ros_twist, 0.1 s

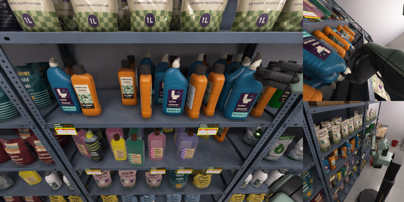R 530 -407 1381, 97 25 4, -25 97 0, 53, tips 20 20 149, 31 92 150, 8 92 150, -13 49 79. Base. Head 0 31. Camera 120 0 1513, 85 0 -52, 0 -100 0

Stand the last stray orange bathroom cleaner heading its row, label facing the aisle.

twist: {linear: {x: -0.089, y: -0.004, z: 0.007}, angular: {x: 0.00, y: 0.00, z: 0.00}}
gripper: {position: 0.053}
thumb: {thumb_x: 0.000, thumb_y: 0.000, thumb_z: 0.000}
index: {index_x: 0.000, index_y: 0.000, index_z: 0.000}
middle: {middle_x: 0.000, middle_y: 0.000, middle_z: 0.000}
ring: {ring_x: 0.000, ring_y: 0.000, ring_z: 0.000}
cmd_vel: {linear: {x: 0.000, y: 0.000}, angular: {z: 0.00}}
head: {pan: 0.00, tilt: 0.00}
